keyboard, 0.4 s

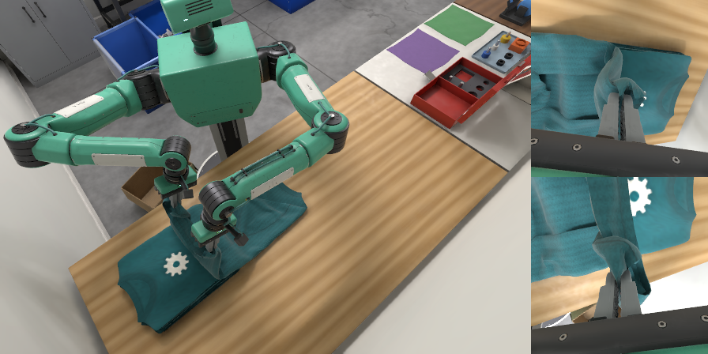R -334 854 429, -26 94 -22, -72 -34 -60, 5. L -210 852 288, -26 94 -21, -74 -34 -59, 4. Base. Camera 1900, -6 86 51, 100 7 0

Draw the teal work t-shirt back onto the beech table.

R> a25 r1 s7 e3 z2 L> a31 s12 e2 z2 B -10 5 2.6
